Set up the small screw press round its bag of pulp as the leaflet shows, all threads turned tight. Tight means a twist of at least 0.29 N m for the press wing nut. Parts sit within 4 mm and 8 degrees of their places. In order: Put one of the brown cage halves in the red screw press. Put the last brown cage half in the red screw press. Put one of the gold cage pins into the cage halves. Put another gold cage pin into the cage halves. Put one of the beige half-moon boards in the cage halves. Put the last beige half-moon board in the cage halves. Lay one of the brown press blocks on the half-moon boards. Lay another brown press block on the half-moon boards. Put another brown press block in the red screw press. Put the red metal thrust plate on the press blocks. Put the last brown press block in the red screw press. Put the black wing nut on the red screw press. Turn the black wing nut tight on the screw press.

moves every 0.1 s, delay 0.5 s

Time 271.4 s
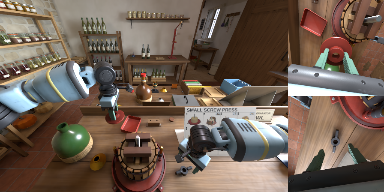C535 R553645299499600500438500578068e623565276 L465593334500600501500501400041e400549293

hold
R500504500500500501496
R500510500
R500517500
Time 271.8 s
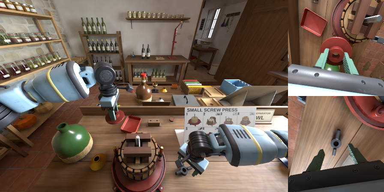C535 R553650299500600501437500578068e622567276 L465593334500600501500501400041e400549293

R500521500
R500521500e494508503
R500519500
R499513500
R500509499
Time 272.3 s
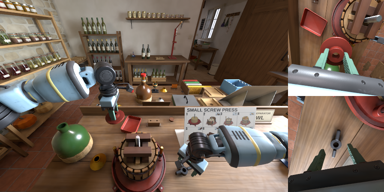C535 R553654299499600500437499578064e622570276 L465593334500600501500501400041e400549293

R500504500
hold
hold
R500499500499500500460
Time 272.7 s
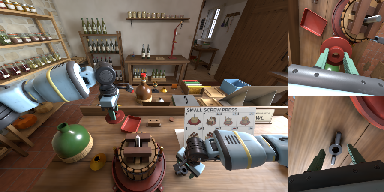C535 R553663299499600500437499578064e620573277 L465593334500600501500501400041e400549293

R500499500499500500460
R500500500500500500460
R500500500500500500460
R500500500500500500490
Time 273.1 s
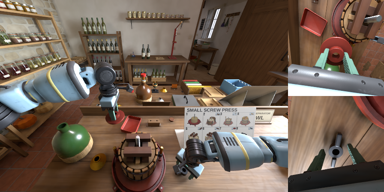C535 R553664299499600500437499578064e619574277 L465593334500600501500501400041e400549293

R500500500500500500490
R500500500500500500490
hold
hold
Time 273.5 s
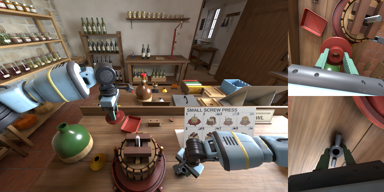C535 R553663299499600500437500578035e619574277 L465593334500600501500501400041e400549293

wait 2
R500495500 L505498496
R500488500 L511497491
R499476500 L520496483
R498466500500501500500 L528496477
R496456501500502500500 L535495472
R495451502500502500500e503475501 L537495470499501500500
R493448503500502500500e501473503 L536497470
R492447503500502500500e500474502 L533499472499500500500e524496508
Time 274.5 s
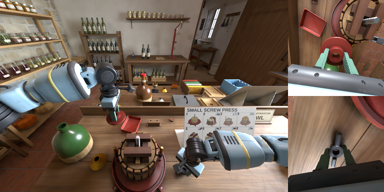C535 R553660299499600500437500578035e621571277 L469593331500600501501501400041e402548294

R492447503500502500500e499475502 L526504478e519498505
R492447503500503500500e497474502 L517508486e513501504
R492448502500503499500 L508511493e506504502
R492447503500502499500 L503508497
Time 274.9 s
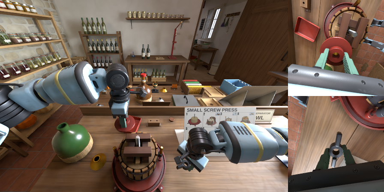C535 R551641300499600500439499579035e622561277 L484591319500600500500500400041e411547298

R492449503500502500500 L500503499
R493455502500502500500
R495466502
R497478501500501500500
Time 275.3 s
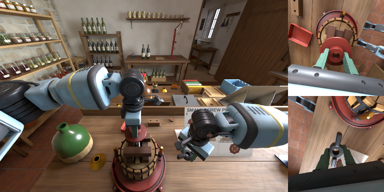C535 R548617301499600500442499581035e621550278 L493594310500600500500500400041e417547299

R499489501
hold
hold
hold
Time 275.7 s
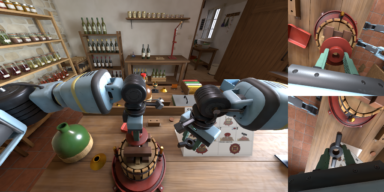C535 R545597302499600501444499583035e619541278 L494596310500600500500500400041e418548299

L501500500
L501502500
L501504500
L501504500
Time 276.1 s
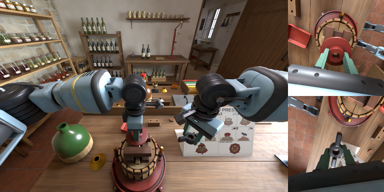C535 R545593302500600500444500583035e619540278 L494596310500600500500500400041e418548299

L501504500
L500504499
L500505499
L500505500
L500504500
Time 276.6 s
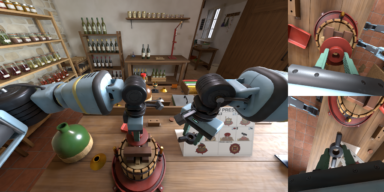C535 R545593302500600500444500583035e619540278 L494598311500600500500500400041e418549300

L500503500
L500504500
L499504500
L499504499
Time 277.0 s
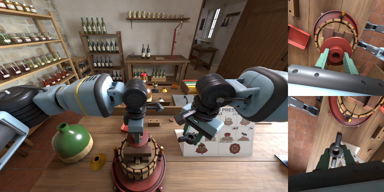C535 R545593302500600500444500583035e619540278 L494601311500600500500500400041e418551300

L500504499
L500505499
L500505500
L500504500
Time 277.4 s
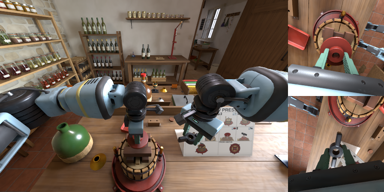C535 R545593302500600500444500583035e619540278 L494603311500600500500500400041e418552300

L500503500
L500504500
L500504499
L500504499
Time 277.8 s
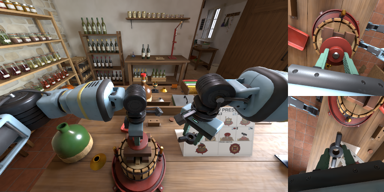C535 R545593302500600500444500583035e619540278 L494606311500600500500500400041e418554300

L500504500
L500504500
hold
hold
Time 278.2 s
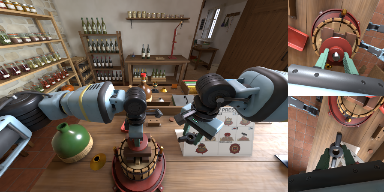C535 R545593302500600500444500583035e619540278 L494608311500600500500500400041e418555300

L500500500500500500514
hold
hold
hold
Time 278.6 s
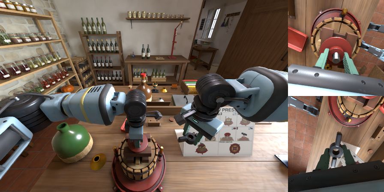C535 R545593302500600500444500583035e619540278 L494610311500600500500500400041e418556300

hold
L500496499
L500489500
L498478500
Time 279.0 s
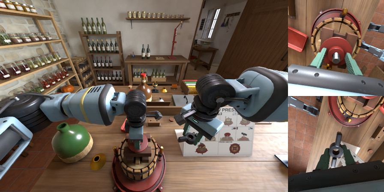C535 R545593302500600500444500583035e619540278 L494610311500600500500500400055e418556300

R499499500 L495469500
R494499500 L484473500e486483495
R488499501 L470485501
R475498504 L457499503
R462497506e468492522 L449509503
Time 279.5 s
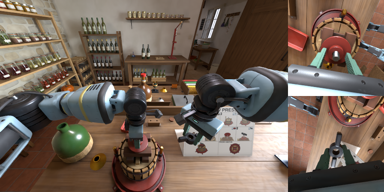C535 R545593302500600500444500583035e619540278 L494605311500600500500500400055e417554300

R454497506e461490524 L445514502
R450497507e455492524 L445515502
R449497507e453495522 L447515502500500501500
R449496507e452495518 L450514502
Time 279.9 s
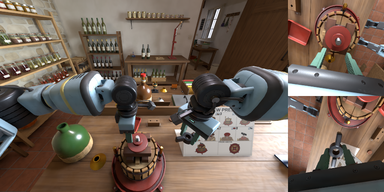C535 R539593303499600500444499583035e614540282 L482598311500600500500500400055e406550296

R450497507500500501500e453496514 L460511502
R451499507 L473507501
R460504506 L486505501
R470509504 L495502501
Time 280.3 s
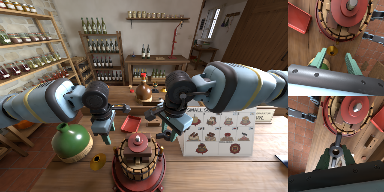C535 R518591305500600500444500583035e595536292 L459604312500600500500500400055e387554285

R483512502
R494511501
R499506501
R500502500
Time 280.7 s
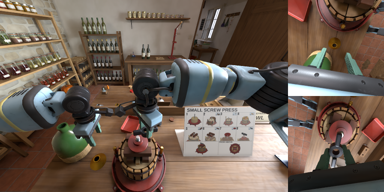C535 R498592308499600499444500583035e575536298 L446608313500600500500500400055e378556277

hold
hold
hold
R501501500
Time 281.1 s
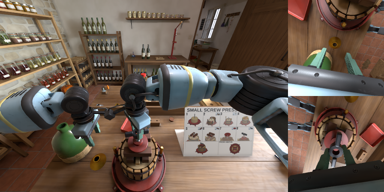C535 R493596309499600499444500583035e570538299 L445608313499600500500500400055e377556277

R501503500500501500500
R501505500
R500505500
R500505500
R500505500
R500505500
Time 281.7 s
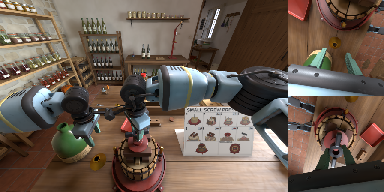C535 R493597309499600499445500583035e570539299 L445608313499600500500500400055e377556277

R500505500
R500505500
R500499500
hold
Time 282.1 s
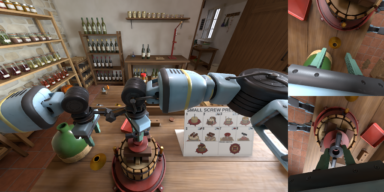C535 R493600309499600499445500584035e570540299 L445608313499600500500500400055e378556277

hold
hold
hold
hold
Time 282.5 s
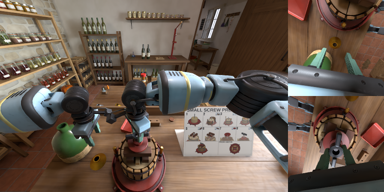C535 R493601309499600499445500584035e570541300 L445608313499600500500500400055e377556277

R500500500500522500500
R500500500500544501500
R500500500501553501500
R500500500501553501500e500491498
R500500501501553501500
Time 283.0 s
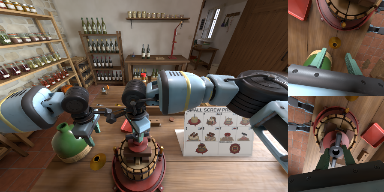C535 R493601309499600499445500584035e570541300 L445608313499600500500500400055e378556277

R501500501502553500500
R501500501502553500500e497490498
R501500501502554500500
R501500501502554500500
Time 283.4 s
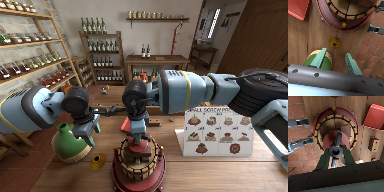C535 R493601309498600499504501600035e570538299 L445608313499600500500500400055e378556277

R501500501502550500500e496489497
R501500501502531499500
R501500501502511499500
hold
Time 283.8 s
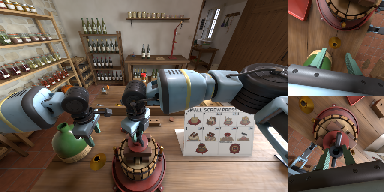C535 R493601309498600500574501567035e570535298 L445608313499600500500500400055e378556277

hold
R501500501501500499540
R501501501501500499540
R501500501501500499540
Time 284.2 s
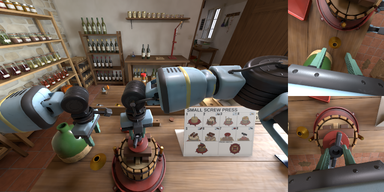C535 R493601309499600501599501515035e569532298 L445608313499600500500500400055e378556277

R500500500501500500540
R500500500500500500533
hold
hold
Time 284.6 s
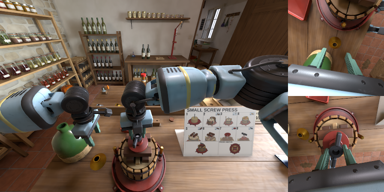C535 R493601309499600501599501515052e569532298 L445608313499600500500500400055e378556277

hold
R501500502500499500500
R511499518499497500500
R523499533499496500500
